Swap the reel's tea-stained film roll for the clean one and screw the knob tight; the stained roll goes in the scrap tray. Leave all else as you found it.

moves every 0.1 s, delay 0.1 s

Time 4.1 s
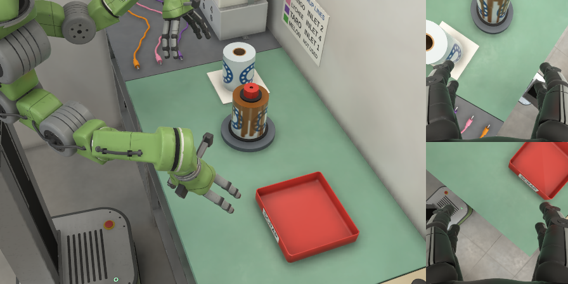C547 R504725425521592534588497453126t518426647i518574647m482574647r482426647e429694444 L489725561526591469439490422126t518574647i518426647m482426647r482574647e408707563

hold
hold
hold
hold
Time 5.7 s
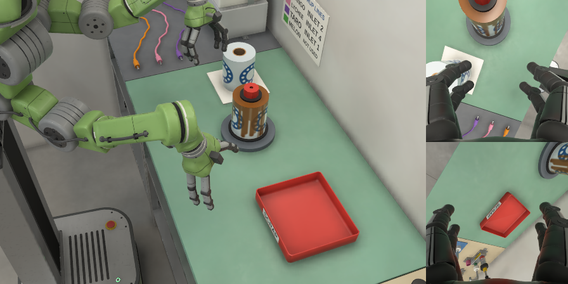C547 R509724438532592523522469592126t518426647i518574647m482574647r482426647e424698451 L504724550517596480421501439079t518551647i518456647m482456647r482544647e425699558

R505499517479454485500 L516498486505508501500t500491500i500505500m500505500r500495500
R506498517478454485500 L517498486505508501500t500491500i500504500m500504500r500496500
R506499517477454486500 L517498486505508501500t500491500
R506499517476455487500 L518498486504507501500t500499500i500508499m500508499r500492499
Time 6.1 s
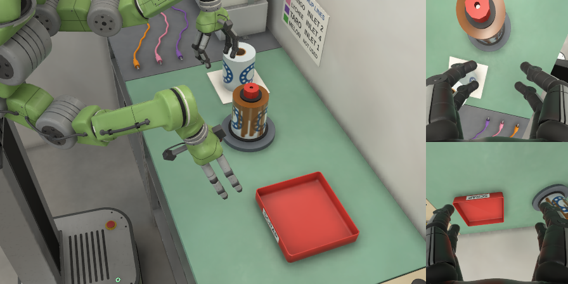C547 R512724444538591518455501589126t518426647i518574647m482574647r482426647e422700454 L512723544512598485414503449063t518541647i518462647m482462647r482538647e434693554

R506498517476455488500 L517499486504507501500t500491498i500519496m500519496r500481496
R505498517475455488500 L517500485504508501500t500498500i500502500m500502500r500498500
R505498516474455489500 L517500485505508502500t500498500i500494501m500494501r500506501e519483489
R505499516473455490500 L517500486505508502500e519482489
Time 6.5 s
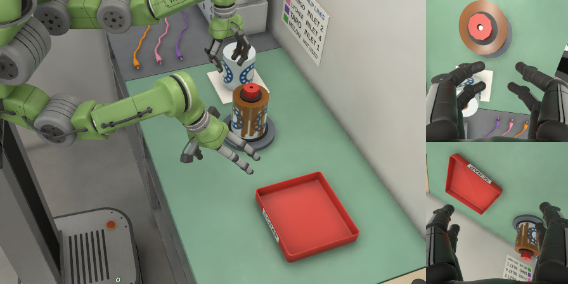C547 R515724451544589511415537538126t518426647i518574647m482574647r482426647e419700457 L520724538507599490409502459051t518536647i518469646m482469646r482531646e442687550

R506498516473455491500e497499503 L517501486504507501500e519483489
R505500516473455492500 L517503486504508501500i500498500m500498500
R505499515472456493500 L517502486503508501500
R504499513472456493500 L515502487503508501500
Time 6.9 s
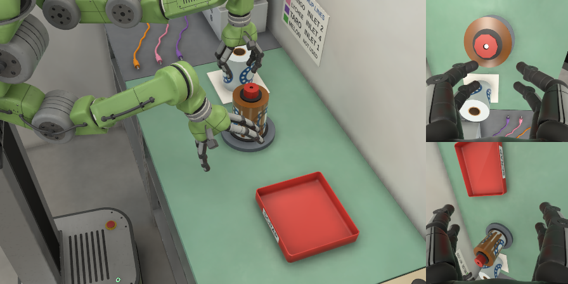C547 R518723457548587506419547464126t518426647i518574647m482574647r482426647e417700458 L527725532503600496405501470058t518537647i518463647m482463647r482537647e451680545

R503499511472456494500 L513502489503507501500
R502498510472456496500 L511502491502508501500
R501498509471455496500 L509501492502508501500
R501499507471455497500 L506501495501508500500
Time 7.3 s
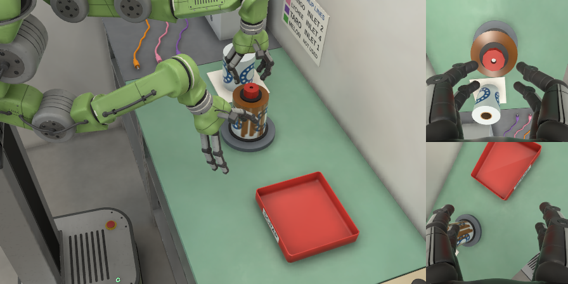C547 R520723461552586503464525410126t518426647i518574647m482574647r482426647e417700459 L533726527500600499402499480058t518537647i518463647m482463647r482537647e457673541

R501499506473458498500 L504500496501507500500
R498499501499499500500 L498500501500500500500
hold
hold
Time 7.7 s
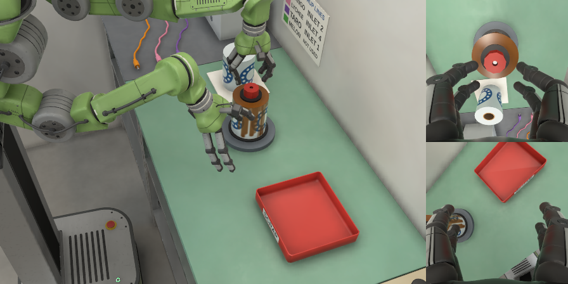C547 R520723461552585502466523409126t518426647i518574647m482574647r482426647e417700459 L533726527500600499402500481058t518537647i518463647m482463647r482537647e457672541

hold
hold
R509499499497496499500
R519499498493491498500
R525499498491488498500
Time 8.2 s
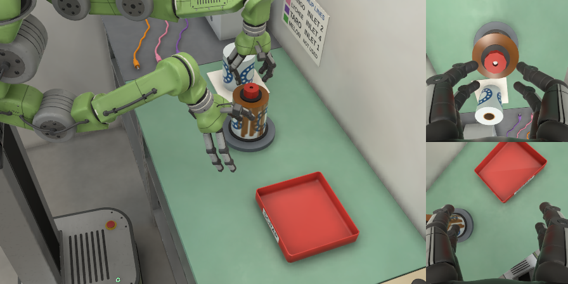C547 R523723461552585502470521407126t518426647i518574647m482574647r482426647e420700459 L533726527500600499402500481058t518537647i518463647m482463647r482537647e457672541

R527499498491487498500
R528499498491487498500
R527498498491487498500
R523498498492488498500
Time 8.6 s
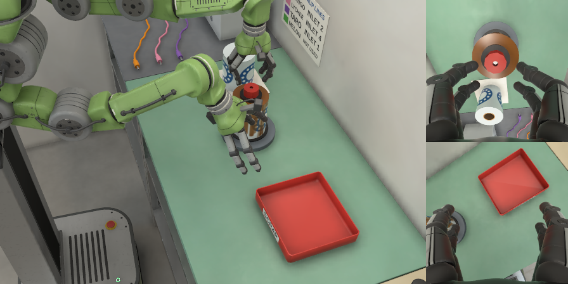C547 R535723460554584501488508401126t518426647i518574647m482574647r482426647e430698459 L533726527500600499402500481058t518537647i518463647m482463647r482537647e457673541

R518498499493490498500
R509499500
R502499501498498499500
hold
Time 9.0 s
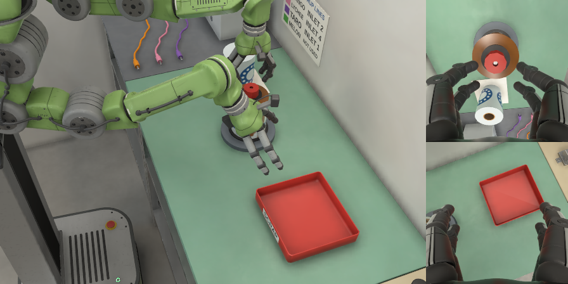C547 R542723459555584500500501400126t518426647i518574647m482574647r482426647e434697459 L533726527500600499402500481058t518537647i518463647m482463647r482537647e457673541

hold
hold
R499499500 L498499501
L498500501500513500500t500495500i500505500m500505500r500495500
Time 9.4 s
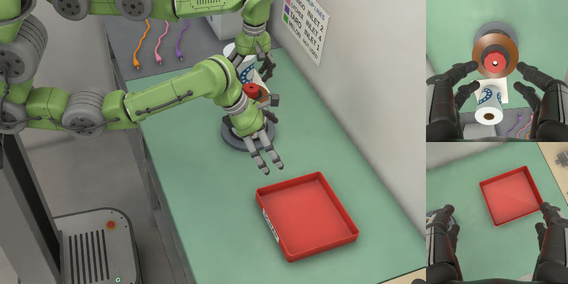C547 R542723459555583500500500400126t518426647i518574647m482574647r482426647e434697459 L533726527500600499402500481058t518537647i518463647m482463647r482537647e457673541

L498501500500535500500t500493499i500510498m500510498r500490498
L499502499500551499500t500498500i500502500m500502500r500498500
L499502498500557499500t500495499i500507499m500507499r500493499
L499504499500558499500t500500501i500498501m500498501r500502501e502499498
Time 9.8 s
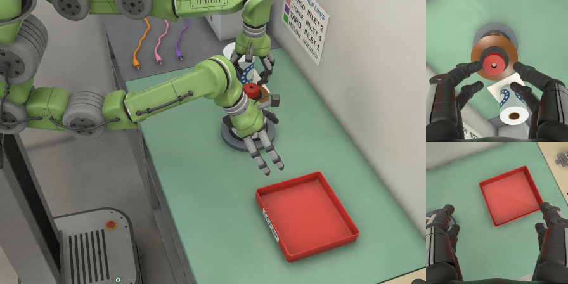C547 R542723459555583500500500400126t518426647i518574647m482574647r482426647e434697459 L533727527500600500409500542047t518532646i518469646m482469646r482531646e457671541

L499504499500558500500
L499504499500558500500
R499498501 L500503498500558500500t500501500r500501500
L499504499500557500500
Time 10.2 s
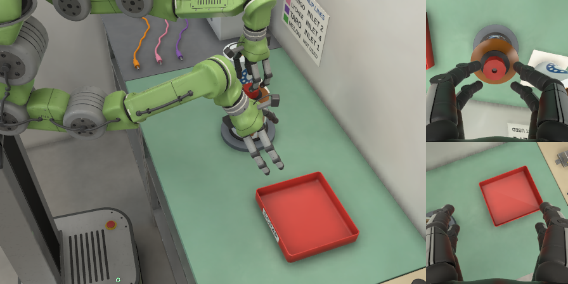C547 R542723459555584500500500400126t518426647i518574647m482574647r482426647e434697459 L534729526500600500469500595048t518532647i518468647m482468647r482532647e457669540

L499504499500558499500
L499504499500558499500
L498504500500558500500
L498504500500557500500
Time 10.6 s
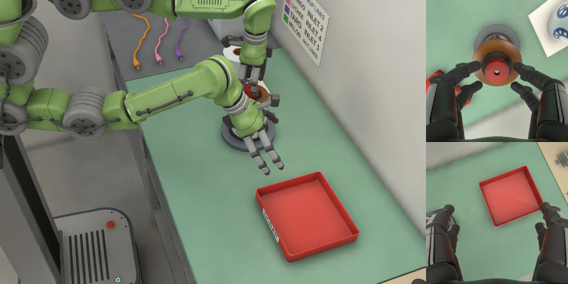C547 R542723459555583500500500400126t518426647i518574647m482574647r482426647e434697459 L534731525500600500550500587048t518532647i518468647m482468647r482532647e458665540

L498504500500557500500
L499503500500558499500
L498503500500558499500
L498503501500558500500
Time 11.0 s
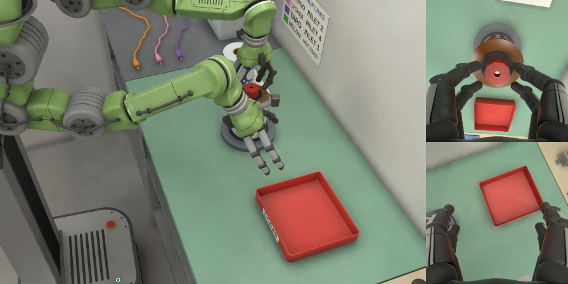C547 R542723459555583500500500400126t518426647i518574647m482574647r482426647e434697459 L534733525500600500597500523048t518532647i518468647m482468647r482532647e458664540

L498504501500558500500
L498503501500557500500
L498503501500558500500
L498503501500558500500
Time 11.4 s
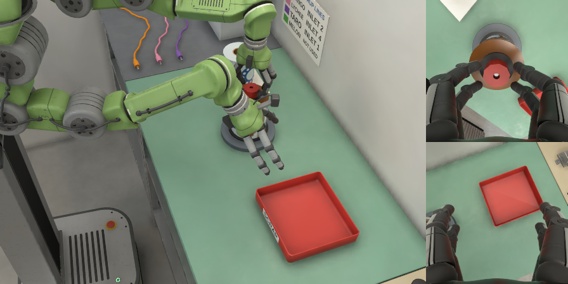C547 R542723459555583500500500400126t518426647i518574647m482574647r482426647e434697459 L534735525500600500582501443048t518532647i518468647m482468647r482532647e459664539

L498503501500557499500
L498503501499558499500
L498502501499558500500
L497502501500558500500
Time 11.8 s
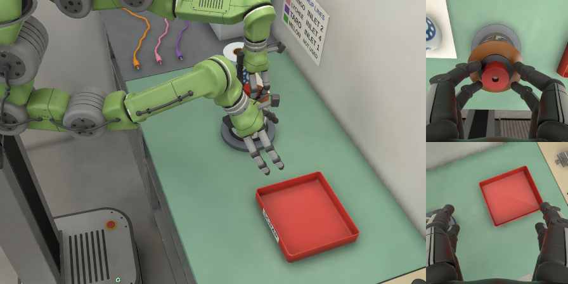C547 R542723459555583500500500400126t518426647i518574647m482574647r482426647e434697459 L534737525500600500514500401048t518532647i518468647m482468647r482532647e459665540

L497502501500558500500
L498501501500545500500
L498500501500523500500
hold
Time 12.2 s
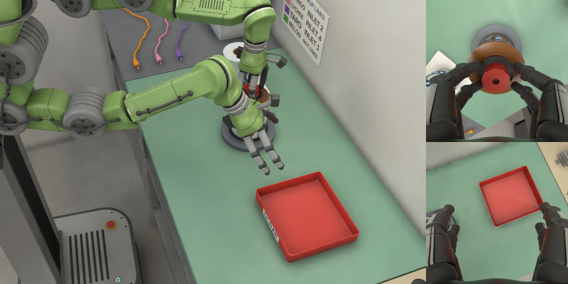C547 R542723459555583500500500400126t518426647i518574647m482574647r482426647e434697459 L534737525500600500454500411048t518532647i518468647m482468647r482532647e459665540

L497499501500501500500
hold
hold
L498499502500499499500t500494500i500506500m500506500r500494500e500506501
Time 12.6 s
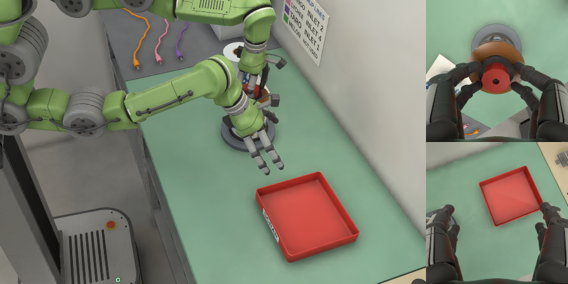C547 R542723459555583500500500400126t518426647i518574647m482574647r482426647e434697459 L534737525500600500453500411048t518532647i518468647m482468647r482532647e459665539

Re503501500 L498499502500498499500t500488500i500511500m500511500r500489500e500509501
Re502499500 Lt500487500i500512500m500512500r500488500e501509501
L498498501500498500500t500492500
L497500501500497500500t500493498i500511497m500511497r500489497
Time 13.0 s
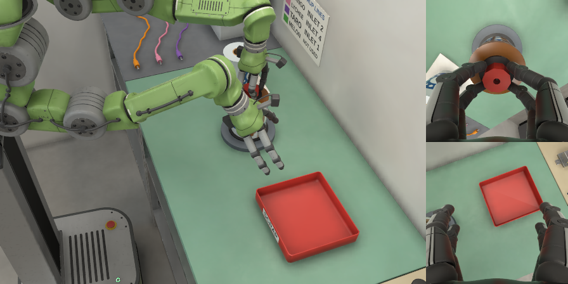C547 R542723459555583500500500400126t518426647i518574647m482574647r482426647e434697459 L534737525500600500456500410026t518520647i518479647m482477647r482522647e458668540

L498499501500493500500t500486494i500520492m500522491r500479492
L498499501500476500500t500479490i500529486m500531485r500471486
L498498501500457500500m500531485r500471486
L498498501499446500500t500483492i500524489m500528487r500474488
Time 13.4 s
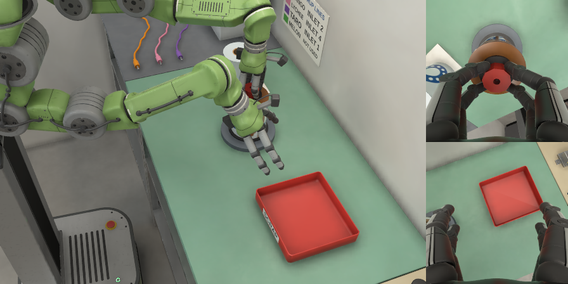C547 R542723459555583500500500400126t518426647i518574647m482574647r482426647e434698459 L534737525500600500487500401019t519518646i518482645m482480646r482519646e458670540

L497497501499444500500t499480491i500528486m500532485r500471486
L497497501500444499500t499478489i500531483m500535482r500467483
L497497500500444500500
L497497500500444500500i500531484
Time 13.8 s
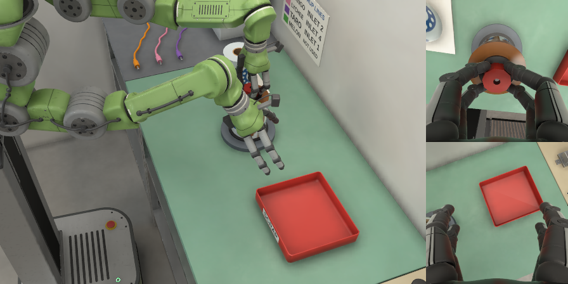C547 R542723459555584500500500400126t518426647i518574647m482574647r482426647e434697459 L534737525500600500562500422019t519517645i518483645m482480646r482519646e458675540

L497497500500444500500
L498497500500444500500
L498497500500444500500
L498496500500445499500
